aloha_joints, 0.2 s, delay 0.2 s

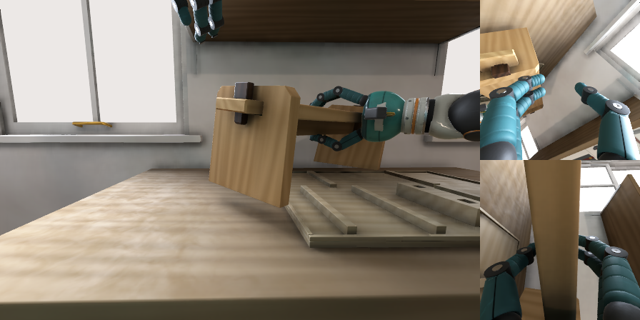R joints 61 78 -36 107 16 8 61, 637 -172 165, 67 74 2, -3 0 100, 51, tips 0 -41 146, 12 27 146, -12 27 145. L joints 144 65 -73 124 -104 90 127, 519 68 302, 76 -8 -64, 55 61 58, 46, tips 0 32 146, 12 -31 147, -12 -31 146. Torso joints 356. Base. Head 0 8. Camera 185 0 137, 99 0 -14, 0 -100 0
[2.507, 1.134, -1.273, 2.166, -1.824, 1.566, 2.218, 0.36, 0.000, 0.032, 0.146, 0.012, -0.031, 0.147, -0.012, -0.031, 0.146, 1.057, 1.358, -0.621, 1.870, 0.280, 0.137, 1.059, 0.40, 0.000, -0.041, 0.146, 0.012, 0.027, 0.146, -0.012, 0.027, 0.145, 0.356, 0.000, 0.000, 0.000, -0.001, 0.140]

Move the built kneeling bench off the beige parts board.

[2.508, 1.136, -1.272, 2.170, -1.823, 1.566, 2.221, 0.37, 0.000, 0.032, 0.146, 0.012, -0.031, 0.147, -0.012, -0.031, 0.147, 1.381, 1.303, -0.963, 1.736, 0.189, 0.416, 1.190, 0.28, 0.000, -0.008, 0.137, 0.012, 0.013, 0.142, -0.012, 0.013, 0.142, 0.356, 0.000, 0.000, 0.000, 0.000, 0.139]
